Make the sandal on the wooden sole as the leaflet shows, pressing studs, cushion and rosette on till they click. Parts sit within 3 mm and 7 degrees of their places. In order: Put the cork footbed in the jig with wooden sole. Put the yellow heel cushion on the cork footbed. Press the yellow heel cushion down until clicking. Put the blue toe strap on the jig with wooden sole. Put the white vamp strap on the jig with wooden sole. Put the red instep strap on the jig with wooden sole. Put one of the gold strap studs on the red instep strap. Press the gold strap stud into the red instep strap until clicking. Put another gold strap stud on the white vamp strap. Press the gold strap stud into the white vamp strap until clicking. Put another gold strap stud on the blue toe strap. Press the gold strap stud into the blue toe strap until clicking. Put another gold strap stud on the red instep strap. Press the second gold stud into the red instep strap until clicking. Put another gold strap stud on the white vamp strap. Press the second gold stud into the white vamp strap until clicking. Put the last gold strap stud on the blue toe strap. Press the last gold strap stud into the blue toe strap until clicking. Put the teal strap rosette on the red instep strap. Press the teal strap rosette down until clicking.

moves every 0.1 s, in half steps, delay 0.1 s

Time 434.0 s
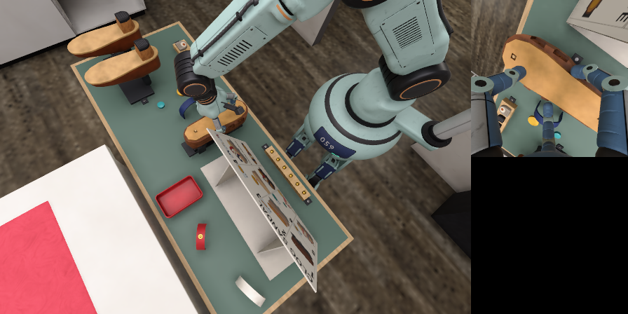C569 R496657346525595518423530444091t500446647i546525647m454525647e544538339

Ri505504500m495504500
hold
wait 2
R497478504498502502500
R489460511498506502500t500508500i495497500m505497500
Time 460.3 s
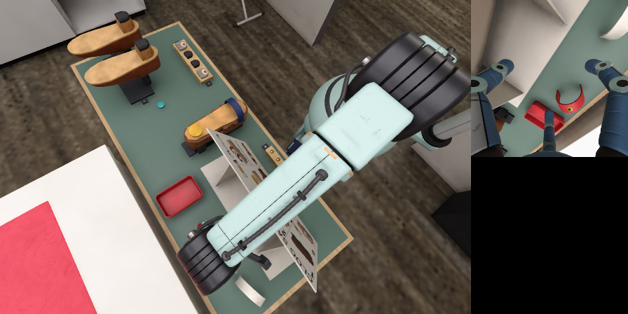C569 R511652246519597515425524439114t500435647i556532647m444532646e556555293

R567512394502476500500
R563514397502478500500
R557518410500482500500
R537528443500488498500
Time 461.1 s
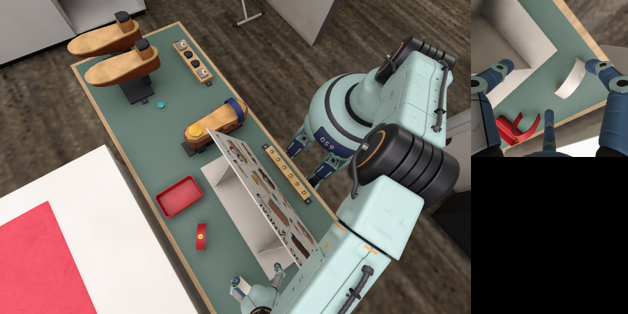C569 R528660221516597520438526426114t500435647i556532647m444532646e563572277

hold
hold
hold
R500520498500496500500
R497540494500494500500
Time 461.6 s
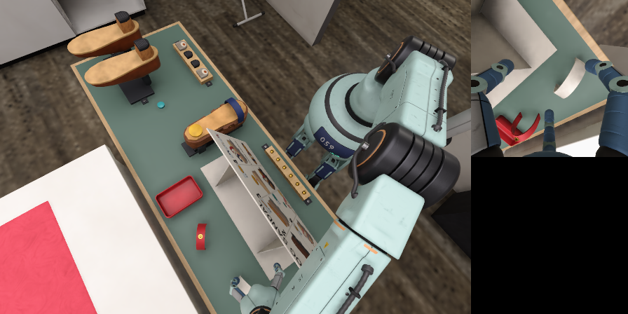C569 R527660221516597520439525425114t500435647i556532647m444532646e563573277

R497554494
R499556496500498500500
R500548500
R500536500
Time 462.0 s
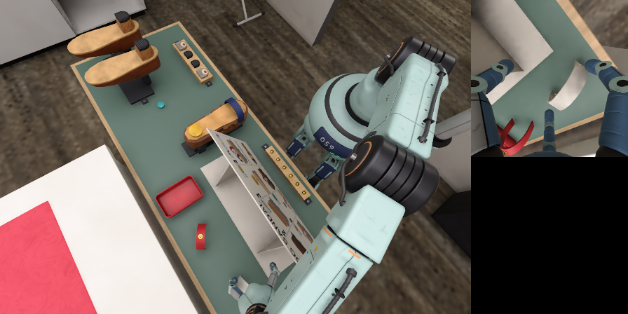C569 R527672220516597521441526424114t500435647i556532647m444532646e562581275

R500520500
hold
hold
R500500500
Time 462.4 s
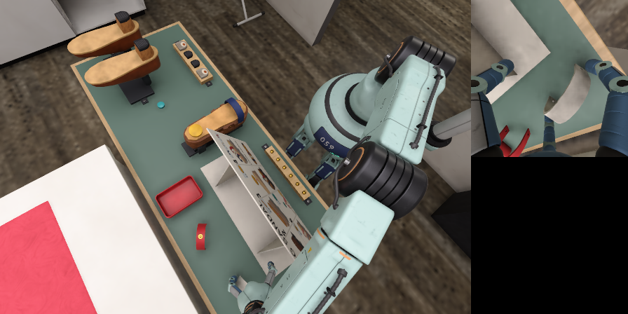C569 R527676220516597520441526424114t500435647i556532647m444532646e562583274

Rt500507500i495497500m506497500
Rt500513500i490494500m511494500
Ri490494500m511494500
Rt500507500i496498500m505498500
Rt500496500i494498500m506498500
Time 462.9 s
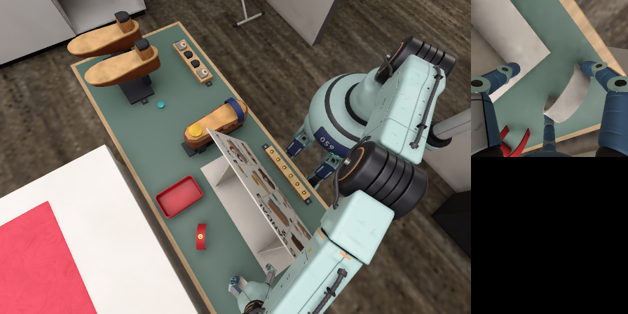C569 R527676220516597520441526424096t500447647i551528647m450527646e562583274

Rt500507500i478489498m522489498
Rt500523496i460479490m540479490
Rt500535492i449474481m551474481
Rt500493500i495505500m503502500
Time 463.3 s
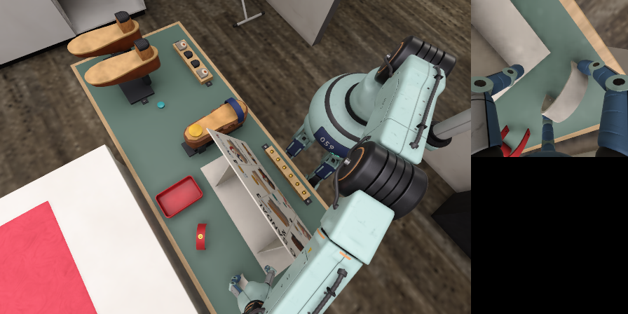C569 R527676220516597520441526424079t500462645i549518646m452517646e562583274

R500498500i494512501m503510501
R500490500t500478504i494515501m504513501
R499472504500502500500i493508500m506508501
R491454511500508500500i492504500m509505500
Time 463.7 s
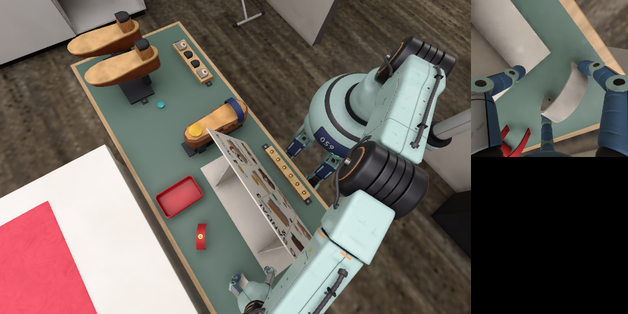C569 R527674220516597521441526424093t500450647i549527647m449524646e562581275

R476446531498522498500i491501500m511505500
R459450556496538497500i490499500m512503500
R442450578493554495500i489497500m513501500
R432452594491566495500i487496500m513499500
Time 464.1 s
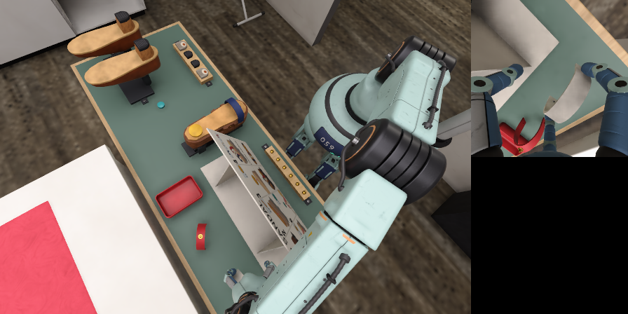C569 R521663229521597514426525438096t500449647i550530646m450531647e557566285

R428454598491568495500i486495499m514497499
R428454598493568495500i485495499m515496499
R430456598493568495500i484495499m516495499
R430456598493568495500i483495499m517494499
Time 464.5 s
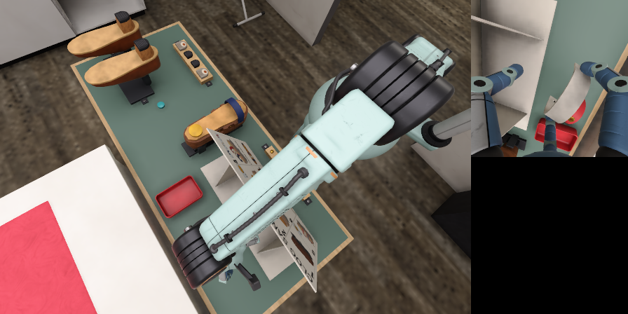C569 R505653250527596495405526482095t500449647i550528646m451530646e549552303

R428454598495572493500i482495499m518493499
R430454598495572493500i481495499m519493499
R430456598495572493500i480495499
R432456596495574493500i479496499m521494498
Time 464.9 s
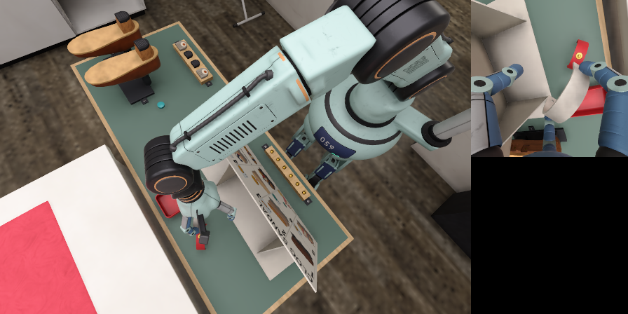C569 R489643271524594475411531532093t500449647i549526646m451527646e545544320

R432456596497576492500i478496499
R434456596497574492500i477496498m523495497
R442462596497576492500m524495498
R456470597497576492500i476496498
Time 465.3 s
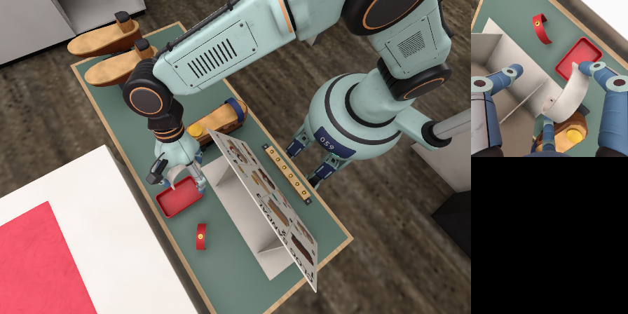C569 R474633292511592462445538574093t500449647i549526646m451526646e545538334

R484486595497574492500i475496497m525495497
R511502595497576492500i474496497m526495497
R539518596497578490500i473496497m527495497
R559532595497580490500i472495497m528495497
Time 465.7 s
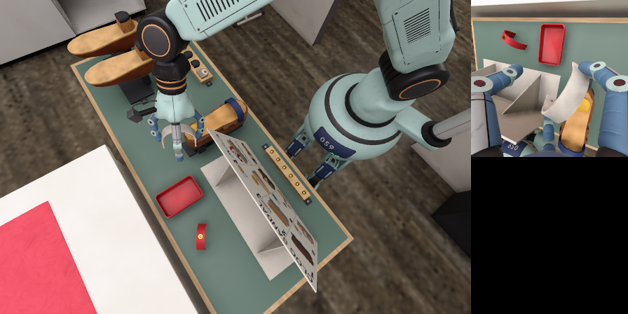C569 R472631313493590457498543590093t500449647i549526646m451526646e553529344

R569538594497578490500i471495496m529495496
R573540595497578490500i470495496m530495496
R573542593497578490500m531495496
R568542584497570490500i469495496
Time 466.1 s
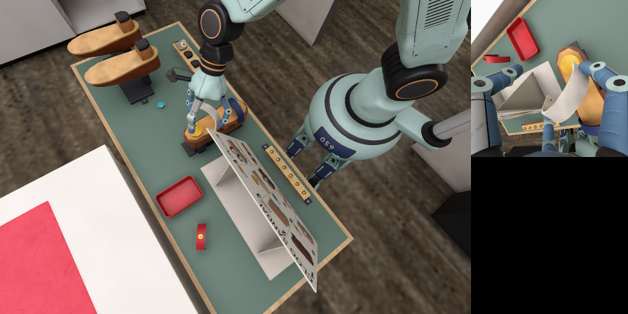C569 R486639335475590463552544573092t500449647i549526646m451526646e564520350

R548544558499548492500i468495495m532494495
R524540529499524496500i467495495m533494495
R507526509i466495495m534494495
R500510500502502498500m535494495
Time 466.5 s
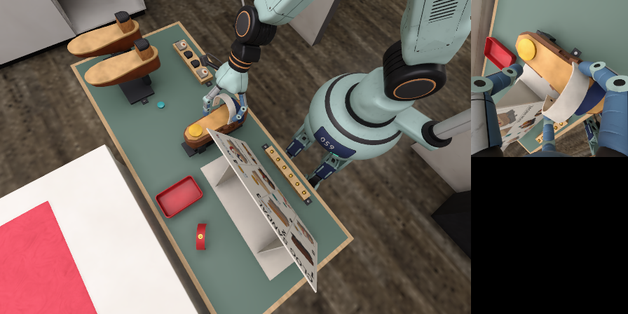C569 R495648346468590471574543552092t500449647i549526646m451526646e564520353

Ri465495494m535494494
Ri464494494m536495494
Ri463494494m537495494
R500500500i462494493m538494493
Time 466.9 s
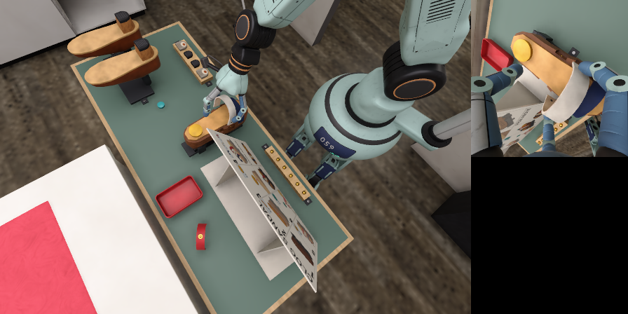C569 R495648346469591472575542552092t500449647i549526646m451526646e564520352

R500504500i461494493
R500508500502498498500i461494492m539494493
R500510500503498496500i460494492
R498510500503498496500i459494492m540494492
R498510500i458494491m541494492
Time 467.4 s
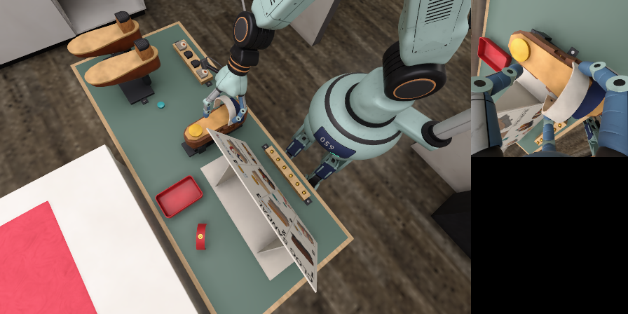C569 R495650346471592473575540553092t500449647i549526646m451526646e562521352

R500510500m542494492
R502508498i457493490m543494491
R503504496502500502500i456493490
R503502496504502503500m544494490
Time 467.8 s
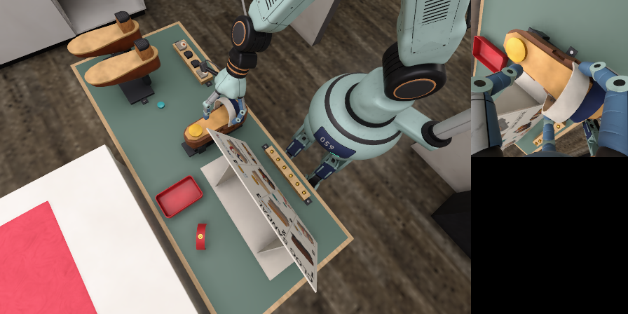C569 R495652346472592473575539554092t500449647i549526646m451526646e561522352

R503502496507502505500i455493489m544494490
R506502499i454493489m545494490
R506502503502500500500m546493489
R502504502505500493500i453493489
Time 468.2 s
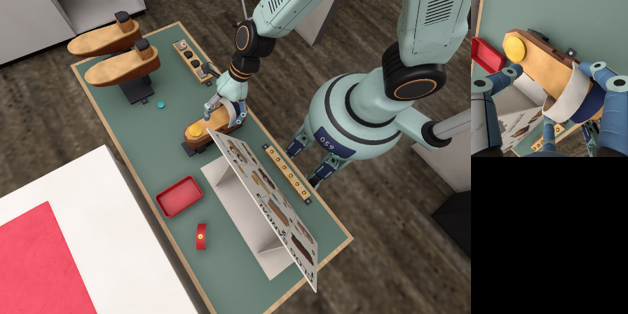C569 R496653346469592477574539555092t500449647i549526646m452526647e562521351

R498506498508500487500i453493488m547493488
R491510495512500482500i452493488
R489514493515500480500
R494510497m547494488
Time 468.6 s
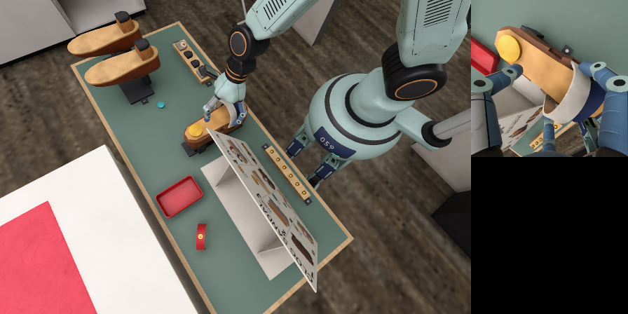C569 R495654345479596483577527557092t500449647i549526646m452526646e559524348

Ri452494488
R502500502502502500500
hold
Rm548494488
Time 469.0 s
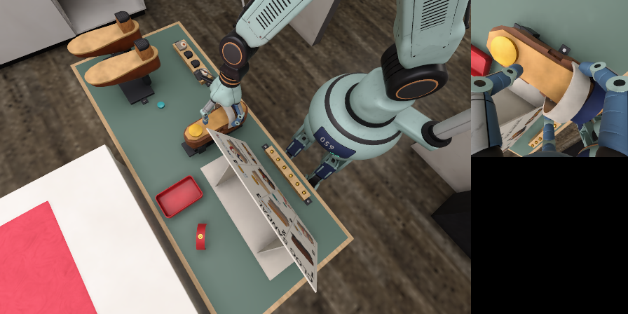C569 R495655345482597487579523557092t500449647i549527646m452526646e558524348

Ri452494488m548495488
R500506500
R498512500
R498514498i451495488
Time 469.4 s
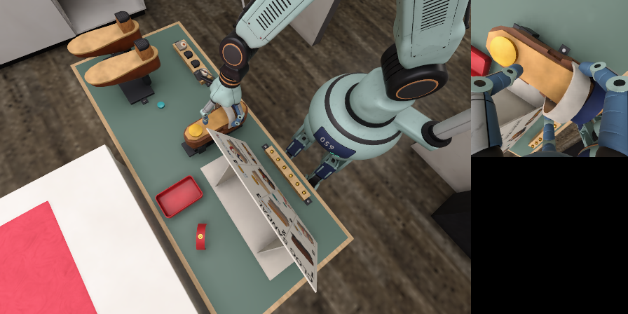C569 R495656345482597487579522557092t500449647i549527646m452526646e557525348

R500512500t500492500i457499492m543500492
Rt500480500i466506498m533507498
Rt500480500i469508500m530509500
Ri472509500m528510500
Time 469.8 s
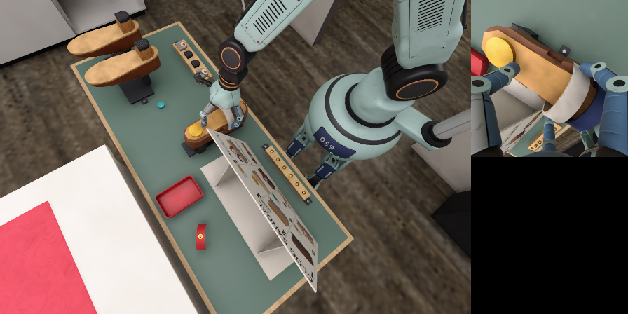C569 R494658345482597487579523557103t500435647i549530648m451529647e556526348

R504506501i474509500m525510500
Ri477509499m523510499
Ri480509499m520510499
Ri483510498m517511499
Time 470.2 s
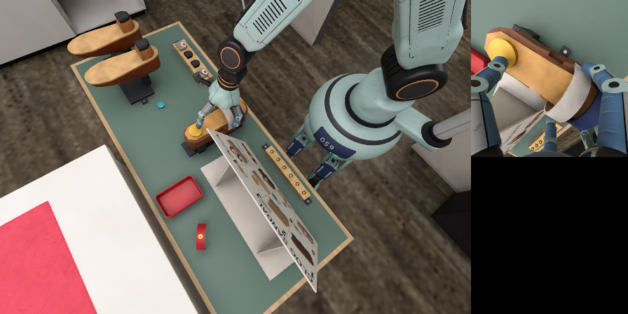C569 R494657344482597487579522557111t500427647i549533650m451532650e557526347

Ri485510498m515511499
Ri488511499m513511499
Ri489511498m511512498
Ri492511498m507509498
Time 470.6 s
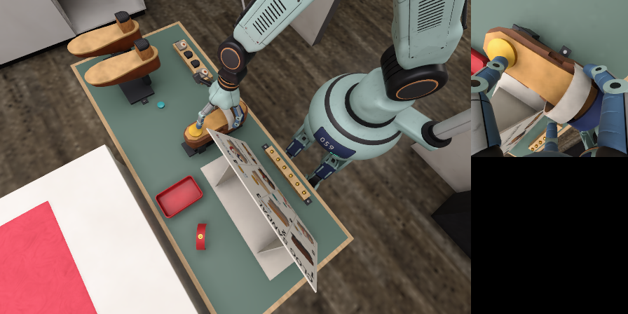C569 R494658344482597487579522557115t500427647i550538649m450537650e556526347

Ri494509498m505509498
Ri496507498m503508498
Ri498504499m501508499
Ri500501499m499503499
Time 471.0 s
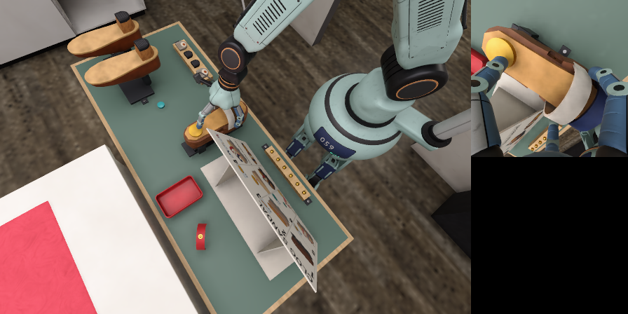C569 R494658345482597487579522557122t500427647i550545647m449543648e556526348

Ri502500500m497501500
Ri503499500m496499500
Ri504498500m495498499
Ri507495500m493495500
